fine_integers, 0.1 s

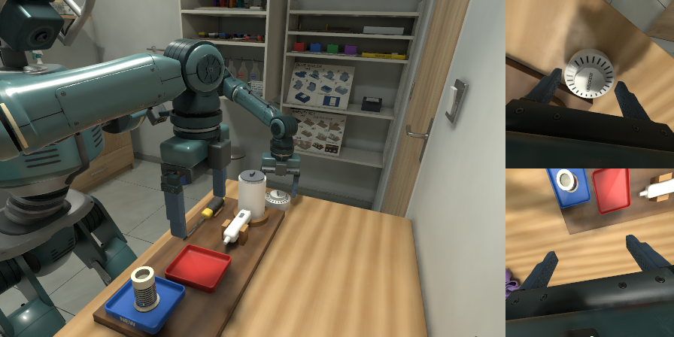R 476 -63 252, 0 0 -100, 0 100 0, 110. L 476 381 49, 0 -2 -100, 95 32 -1, 86. Base. Camera 691 -402 508, -32 84 -43, 93 37 3
47646,-6295,25240,25,31405,20,11000,47628,38054,4858,18316,25460,-242,8574,0,0,0

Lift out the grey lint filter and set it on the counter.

47625,-6310,25243,25,31403,22,11000,47712,38009,10375,18305,25474,-256,6918,-14,-8,0
